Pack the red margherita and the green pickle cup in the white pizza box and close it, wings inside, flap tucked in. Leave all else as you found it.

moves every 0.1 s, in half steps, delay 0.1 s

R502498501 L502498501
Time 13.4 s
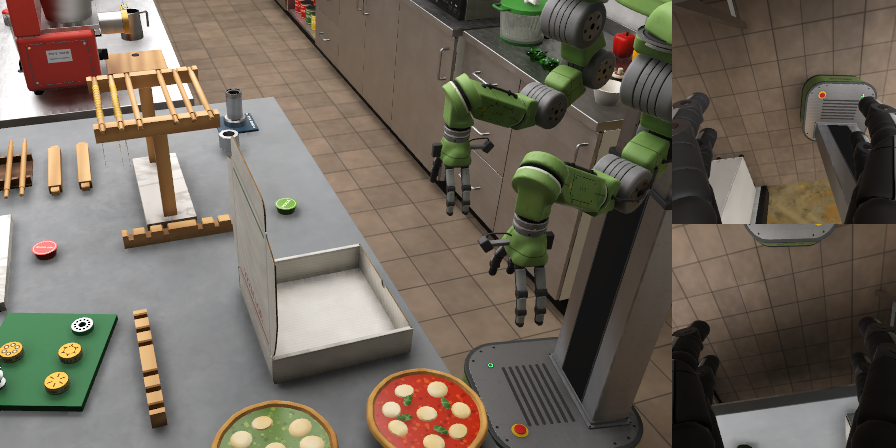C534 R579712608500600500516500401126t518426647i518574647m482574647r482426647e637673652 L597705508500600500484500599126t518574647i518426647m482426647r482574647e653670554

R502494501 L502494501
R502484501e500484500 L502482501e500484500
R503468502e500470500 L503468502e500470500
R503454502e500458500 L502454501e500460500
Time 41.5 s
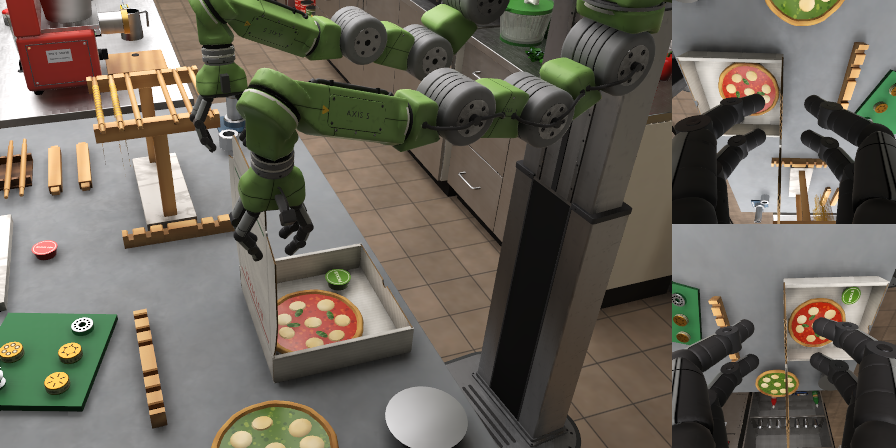C534 R458650551506598484594500533051t518466646i518533646m482533647r482467647e520611595 L487650469494599516406500467034t518525647i518475646m482475647r482525646e556604497

hold
R503500500
hold
R506500501
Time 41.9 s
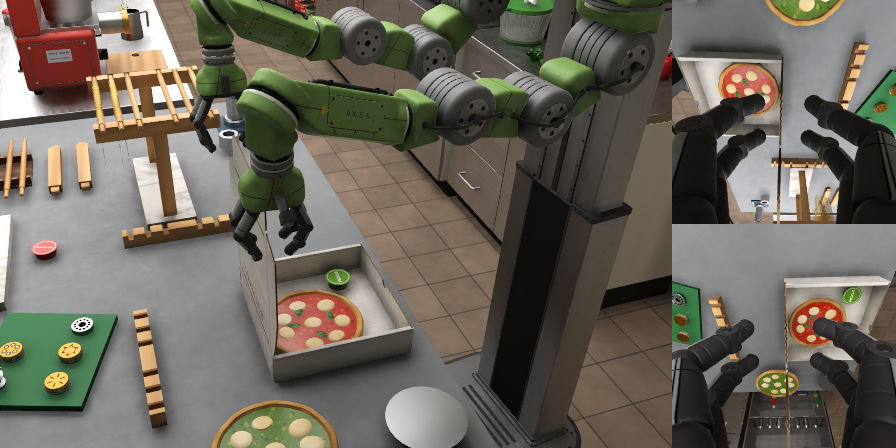C534 R458650551506598484594500533051t518466646i518533646m482533647r482467647e520612595 L486650469494599516406500467034t518525647i518475646m482475647r482525646e556604497

hold
hold
hold
R504506502t500505500i500495500m500495500r500505500 L505506506t500495500i500505500m500505500r500496500
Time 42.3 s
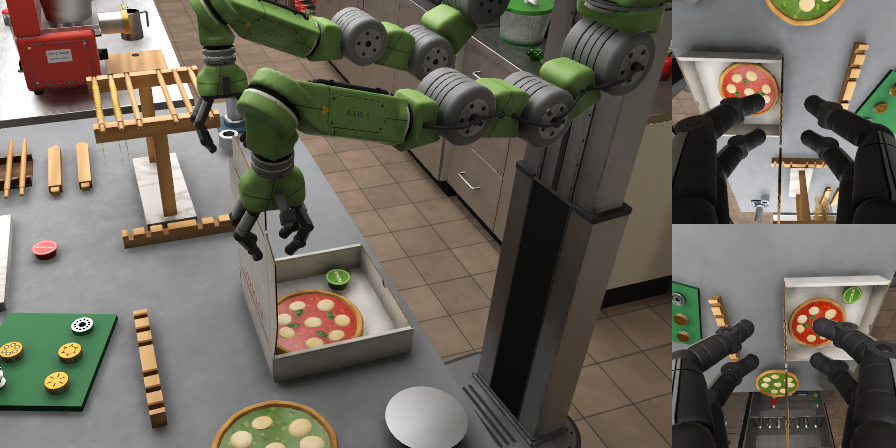C534 R458650551506598484594500533051t518466646i518533646m482533647r482467647e521612595 L486650469494599516406500467034t518525647i518475646m482475647r482525646e556604497

R504516502 L505514509
R506528501t500505500m500495500r500505500 L505526509t500495500i500505500m500505500r500495500
R506536498t500505500i500495500m500495500r500505500 L504536512t500495500i500505500m500505500r500496500
R506540495t500505500i500495500m500495500r500505500 L503542513t500495500i500505500m500505500r500496500
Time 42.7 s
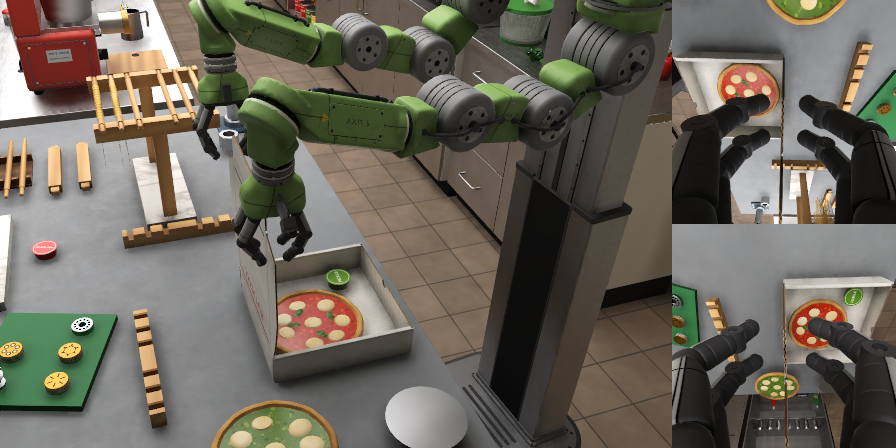C534 R459655550506598484594500533041t518472647i518529646m482528647r482472647e521615595 L487655470494599516406500467024t518520647i518480646m482480647r482521646e556607498

R506542495t500505500i500495500m500495500r500505500 L502540512t500495500i500505500m500505500r500496500
R505530496t500505500i500495500m500495500r500505500 L502530509t500495500i500505500m500505500r500496500
R504520499t500505500i500495500m500495500r500505500 L502518506t500495500i500505500m500505500r500496500
R504508502t500505500i500495500m500495500r500505500 L504510505t500495500i500505500m500505500r500496500
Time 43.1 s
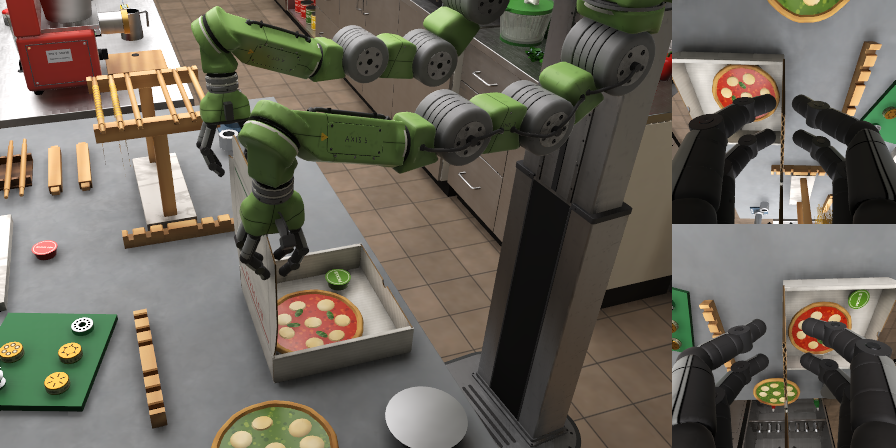C534 R459663549506598484594500533029t518478646i518523646m482523647r482477647e522621595 L486663472494599516406500467012t518513647i518486647m482485647r482516646e557614499

Rt500505500i500495500m500495500r500505500 Lt500495500i500505500m500505500r500495500
Rt500505500i500495500m500495500r500505500 Lt500495500i500505500m500505500r500495500
R504498502t500505500i500495500m500495500r500505500 L505496503t500495500i500505500m500505500r500495500
Rt500505500i500495500m500495500r500505500 Lt500498500i500505500m500505500r500495500
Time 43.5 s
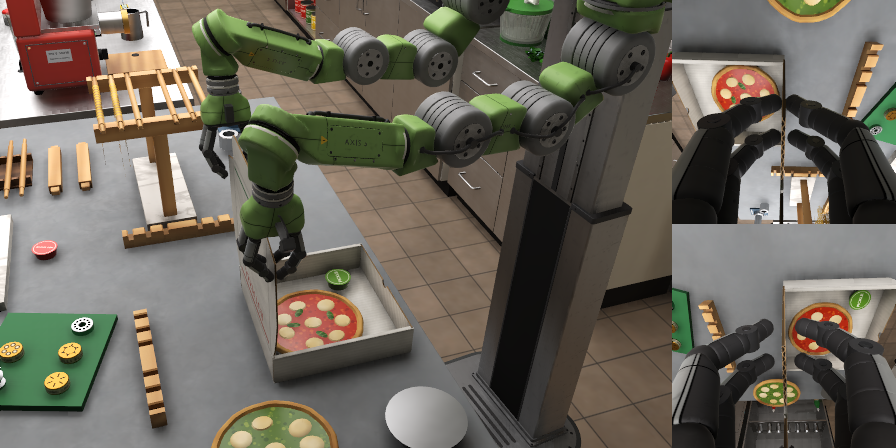C534 R459664549506598484594500533017t518484646i518517646m482517647r482483647e522622595 L486664472494599516406500467001t518508647i518491647m482491647r482511646e557615499

Rt500505500i500495500m500495500r500505500 Lt500500499i500500499m500500499r500495500
Rt500505500i500495500m500495500r500505500 Lt500500499i500500499m500500499r500495500
R504498502500502500500t500505500i500495500m500495500r500505500 Lt500492496i500510495m500510495r500492496
R505498503500510500500t500505500i500495500m500495500r500505500 L507498505500492500500t500486494i500520491m500520491r500484491
